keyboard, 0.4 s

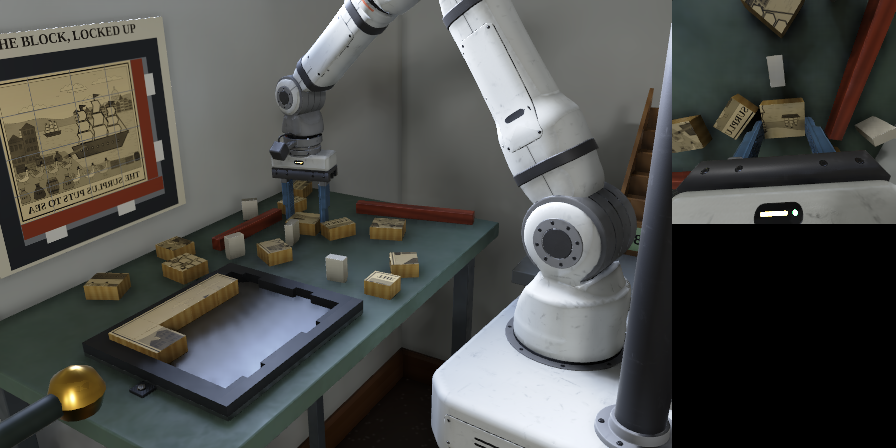R -70 433 1148, 0 100 0, -94 0 34, 57. Base. Camera 461, -1 37 93, 100 4 0

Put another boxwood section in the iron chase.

> a3 r51 s10 q2 x9
